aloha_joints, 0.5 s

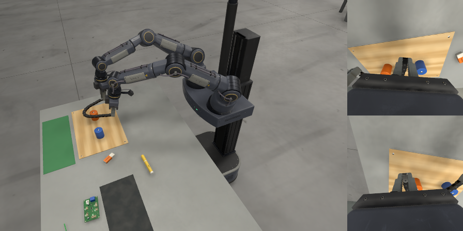R joints 1 60 8 45 -27 69 -4, 687 -200 93, 13 3 -99, -25 97 0, 14. L joints -26 68 -8 46 -15 61 13, 666 -30 95, 23 -5 -97, 25 97 0, 14. Torso joints 527. Base. Camera 727 967 930, -29 -68 -68, -91 41 -1
[-0.455, 1.182, -0.145, 0.798, -0.255, 1.071, 0.229, 0.13, 0.010, 1.052, 0.142, 0.793, -0.479, 1.211, -0.069, 0.13, 0.527, 0.000, 0.000, 0.000]

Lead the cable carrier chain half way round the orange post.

[-0.485, 1.302, -0.154, 0.589, -0.247, 1.174, 0.295, 0.00, 0.016, 1.092, 0.130, 0.704, -0.474, 1.242, -0.055, 0.00, 0.527, 0.000, 0.000, 0.000]
